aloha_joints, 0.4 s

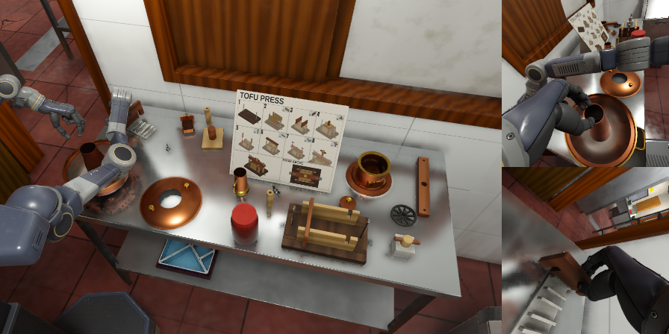R joints 20 75 -58 29 75 -51 -68, 769 -236 82, 35 -23 -91, 56 83 0, 8, tips 15 35 124, 24 57 125, 6 58 125, -10 40 58, -21 40 53. L joints 2 90 -66 61 104 -75 -2, 476 -148 266, -36 -16 -92, -37 93 -1, 21, tips 15 -29 125, 23 -65 126, 6 -65 125, -10 -40 66, -22 -39 59. Torso joints 622. Base. Camera -417 -738 1179, 61 -2 -79, -5 -100 -2
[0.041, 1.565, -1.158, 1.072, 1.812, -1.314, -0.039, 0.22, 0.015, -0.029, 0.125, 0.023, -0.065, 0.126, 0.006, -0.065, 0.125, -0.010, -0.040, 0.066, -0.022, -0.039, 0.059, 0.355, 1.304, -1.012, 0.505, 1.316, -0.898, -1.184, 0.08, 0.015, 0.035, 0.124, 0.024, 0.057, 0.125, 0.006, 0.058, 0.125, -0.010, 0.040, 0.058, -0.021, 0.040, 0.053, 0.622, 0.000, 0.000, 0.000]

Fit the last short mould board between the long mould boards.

[0.041, 1.565, -1.159, 1.073, 1.812, -1.314, -0.038, 0.22, 0.015, -0.029, 0.125, 0.023, -0.066, 0.126, 0.006, -0.066, 0.125, -0.010, -0.040, 0.066, -0.021, -0.039, 0.059, 0.407, 1.369, -0.972, 0.594, 1.340, -1.046, -1.215, 0.00, 0.016, 0.044, 0.121, 0.023, 0.052, 0.123, 0.006, 0.053, 0.122, -0.010, 0.041, 0.057, -0.021, 0.040, 0.052, 0.622, 0.000, 0.000, 0.000]
